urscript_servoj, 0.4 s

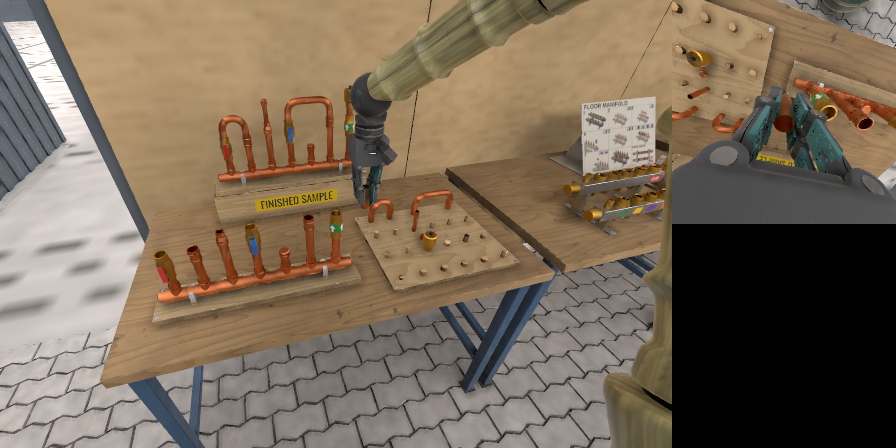R joints 147 21 17 100 -33 -56 22, 755 -250 251, 0 0 -100, -3 100 0, 18. Torso joints 599. Base. Head -14 37. Camera 135 -21 650, 78 -19 -60, -24 -97 0
servoj([2.5655, 0.3616, 0.2952, 1.7410, -0.5679, -0.9755, 0.3797])
rq_move(214)
set_torso([0.599])
set_base([0.000, 0.000, 0.0000])
set_head([-0.2432, 0.6443])

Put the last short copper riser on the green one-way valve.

servoj([2.5464, 0.2833, 0.3636, 1.7026, -0.5159, -0.9939, 0.4314])
rq_move(254)
set_base([0.000, 0.000, 0.0002])
set_head([-0.2420, 0.6450])
